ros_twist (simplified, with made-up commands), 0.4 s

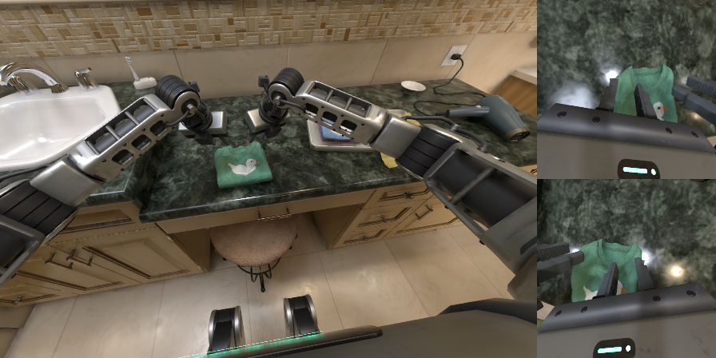R 581 -38 79, 42 30 -86, 45 -89 -9, 29. L 579 74 77, 46 -18 -87, -20 -97 10, 30. Base. Head -8 50. Camera 116 -11 430, 64 -9 -77, -14 -99 0

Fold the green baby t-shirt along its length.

right_twist: {linear: {x: -0.005, y: 0.004, z: -0.015}, angular: {x: -0.13, y: -0.11, z: 0.18}}
right_gripper: {position: 0.029}
left_twist: {linear: {x: -0.005, y: -0.005, z: -0.013}, angular: {x: 0.17, y: -0.07, z: -0.19}}
left_gripper: {position: 0.030}
cmd_vel: {linear: {x: 0.000, y: 0.000}, angular: {z: 0.000}}
head: {pan: 0.00, tilt: 0.00}
